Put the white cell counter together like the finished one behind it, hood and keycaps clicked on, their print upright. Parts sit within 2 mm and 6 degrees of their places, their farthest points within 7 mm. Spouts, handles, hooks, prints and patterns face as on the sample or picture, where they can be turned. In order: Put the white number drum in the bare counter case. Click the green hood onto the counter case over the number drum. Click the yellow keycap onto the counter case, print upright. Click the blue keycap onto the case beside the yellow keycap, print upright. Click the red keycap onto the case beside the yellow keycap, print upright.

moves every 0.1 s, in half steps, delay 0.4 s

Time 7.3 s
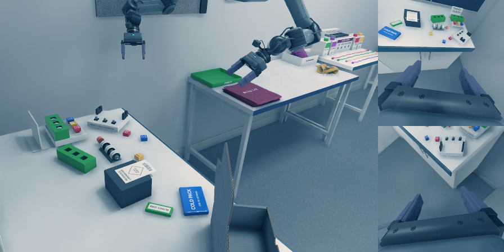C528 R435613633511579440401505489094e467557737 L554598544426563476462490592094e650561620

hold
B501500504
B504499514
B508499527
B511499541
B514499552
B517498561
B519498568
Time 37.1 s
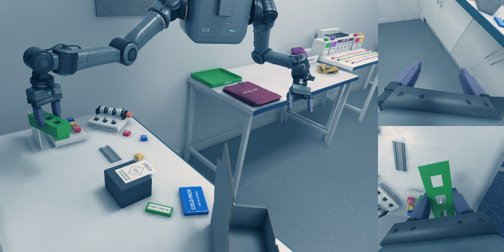C528 R393624470500600500450500413052e440579546 L647643577492563422401490502094e616608695

R500460500e500460500 L500462500e498460499
R500458500e500460500 L500458500e500460500
R500458500e500460500 L500458500e502460501
R500462500e500460500 L500462500e500460500
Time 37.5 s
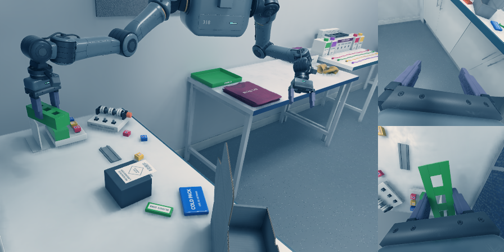C528 R392615470500600500450500413052e440570546 L647634577492563422401490502094e616599695

R500460500e500460500 L500460500e500460500
R500460500e500460500 L498460499e500460500
R500460500e500460500 L500460500e500460500
R500460500e500460500 L500460500e500460500
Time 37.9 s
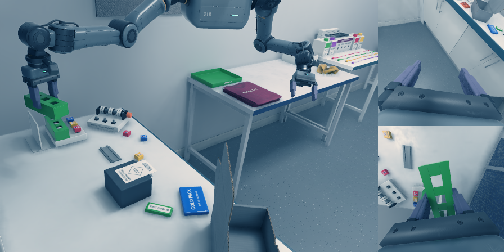C528 R392607470500600500450500413052e440561546 L647626577492563422401490502094e616590695

R500464500e500460500 L500464500e498462499
R500472500e500462500 L500472500e495464497
R500480500e500472500 L500482500e495472497
R500488500 L500490500e498486499
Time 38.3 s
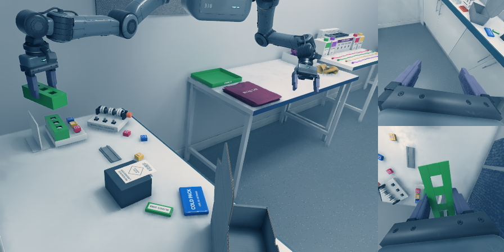C528 R392597470500600500450500413052e440552546 L647616577492563422401490502094e616581695

L500496500
hold
hold
hold
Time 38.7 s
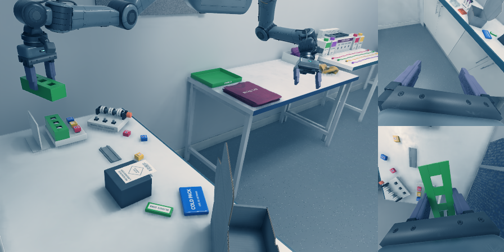C528 R392591470500600500450500413052e440544547 L647610577492563422401490502094e615573694

R504506512496484502500
R509514527492466505500
R514526542493452507500
R514526546494444510500
R513526551493442512500
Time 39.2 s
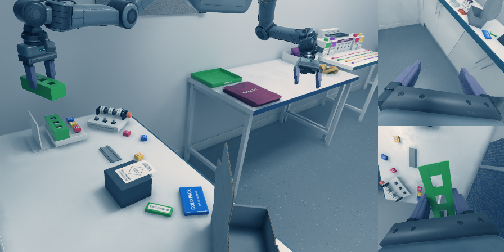C528 R393591470500600500450500413052e440544547 L647610577492563422401490502094e615573694

R515526552493442512500
R516528550495442511500
R515528549499442513500
R515526549498442515500
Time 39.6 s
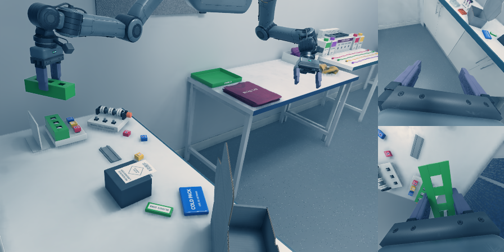C528 R395595478495600494482493402052e444561557 L647610577492563422401490502094e615573694

R516526550498442515500
R518528551501442514500
R516528550502442515500
R515528552505442515500
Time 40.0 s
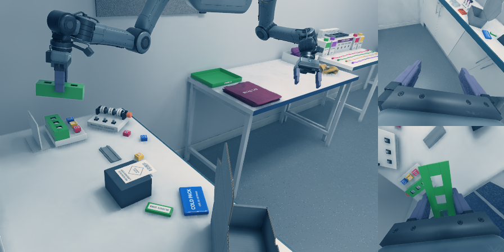C528 R398601488491599487522489403052e451574570 L647610577492563422401490502094e615573694

R517528553505442515500
R518526551505442515500
R519528554508442514500
R517528553509440515500e542512528
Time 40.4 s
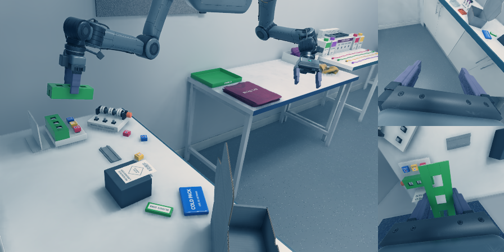C528 R402607499486597481564494423052e460583581 L647610577492563422401490502094e615573694

R517528553510442514500
R517528553512442512500
R519528554513442510500
R519528554514442508500
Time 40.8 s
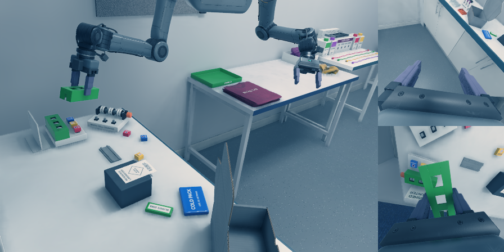C528 R407614513484596478593507464052e469588590 L647610577492563422401490502094e615573694

R519528554515442507500
R519528554516442505500
R520528555517442503500
R520526555519442500500
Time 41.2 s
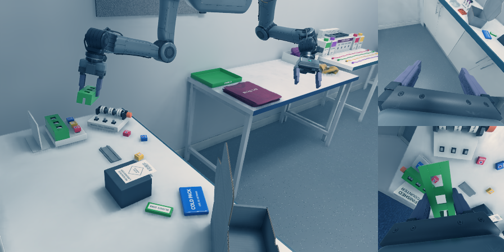C528 R411620524485597479598517509052e478589595 L647610577492563422401490502094e615573694

R519526554519442500500
R520528552515442498500
R519530556515442498500
R520530555515442495500
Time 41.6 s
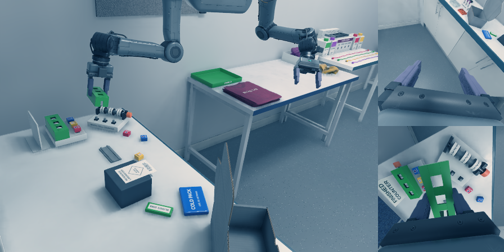C528 R415626537489598484583518553052e486589596 L647610577492563422401490502094e615573694

R516532550513446494500
R514538534508462495500
R508540521504478498500
R502534508
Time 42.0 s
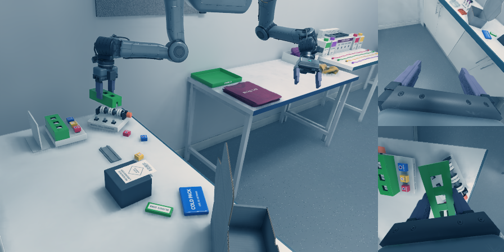C528 R420633549496600493551508586052e492588594 L647610577492563422401490502094e615573694

R498526499500498500500
R498514499
R500504500
hold
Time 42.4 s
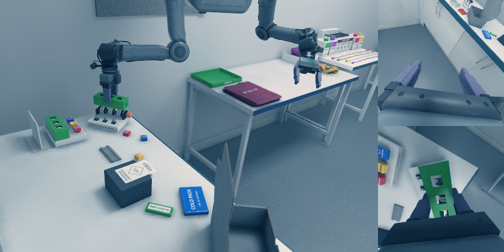C528 R423641557500600500523500597052e492589598 L647610577492563422401490502094e615573694

hold
hold
R500502500
R500506500
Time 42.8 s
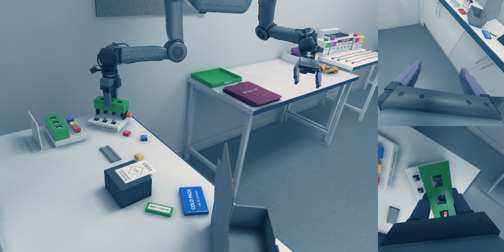C528 R423645557500600500522500597052e490590602 L647610577492563422401490502094e615573694

R500510500
R499510497
R500510500
R500510500
R500512500
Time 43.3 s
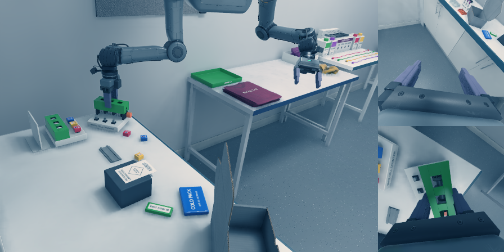C528 R423646557500600500523500597052e489590602 L647610577492563422401490502094e615573694

R500510500
R500510500
R500512500
R500510500
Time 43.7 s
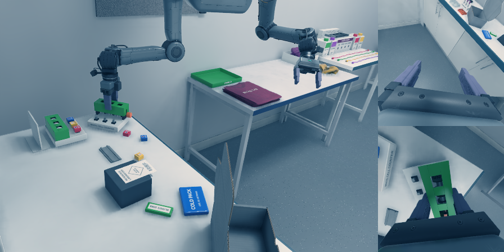C528 R423648557500600500523500597052e487591605 L647610577492563422401490502094e615573694

R498510499
R500510500
R500510500
R502510501
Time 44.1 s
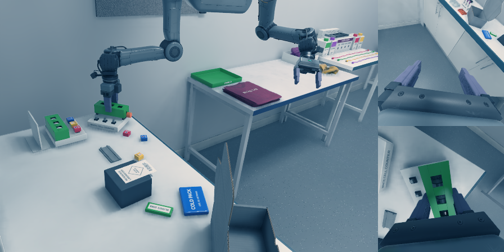C528 R423651557500600500523500597052e485591609 L647610577492563422401490502094e615573694

R502510501
R503514502
R505520503
hold
